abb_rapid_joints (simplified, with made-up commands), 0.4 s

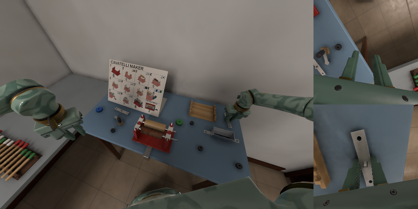R joints 74 71 -101 73 -105 65 6, 430 -547 14, 2 0 -100, -38 -93 -1, 21. L joints 122 57 -126 125 -111 83 -122, 393 260 195, 1 -1 -100, -32 95 -1, 28. Torso joints 333. Base. Camera 145 -15 588, 66 -13 -74, -19 -98 0
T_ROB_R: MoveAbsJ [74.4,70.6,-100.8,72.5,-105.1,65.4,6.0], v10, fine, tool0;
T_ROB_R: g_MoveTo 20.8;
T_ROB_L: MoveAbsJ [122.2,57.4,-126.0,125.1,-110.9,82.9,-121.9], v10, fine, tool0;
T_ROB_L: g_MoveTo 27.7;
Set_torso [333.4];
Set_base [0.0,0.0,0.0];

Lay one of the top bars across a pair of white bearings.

T_ROB_R: MoveAbsJ [81.7,76.2,-100.8,87.7,-113.5,74.0,-1.0], v200, fine, tool0;
T_ROB_R: g_MoveTo 0.0;
T_ROB_L: MoveAbsJ [122.2,57.4,-126.0,125.0,-110.9,82.9,-122.0], v10, fine, tool0;
Set_base [0.1,0.0,0.0];
